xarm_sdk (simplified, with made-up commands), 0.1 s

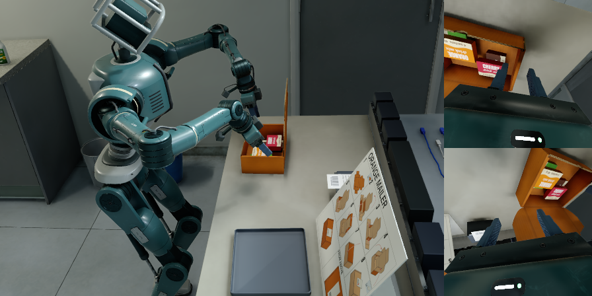R 484 -133 166, 40 40 -83, -48 86 18, 76. L 441 162 104, 21 -1 -98, 2 100 0, 40. Base. Camera 597 -1465 1001, -15 83 -53, 99 13 -9
right.set_servo_cartesian([484.4, -133.4, 166.4, 167.8, 32.1, -157.2])
right.set_gripper_position(589)
left.set_servo_cartesian([441.4, 161.8, 104.4, -179.8, 12.3, 178.8])
left.set_gripper_position(313)
base.move(0.0, 0.0, 0.0)

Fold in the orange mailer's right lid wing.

right.set_servo_cartesian([507.2, -137.3, 162.9, 163.4, 24.8, -164.3])
right.set_gripper_position(566)
left.set_servo_cartesian([441.6, 162.2, 104.8, -179.7, 12.3, 178.8])
base.move(0.1, 0.0, 0.0)
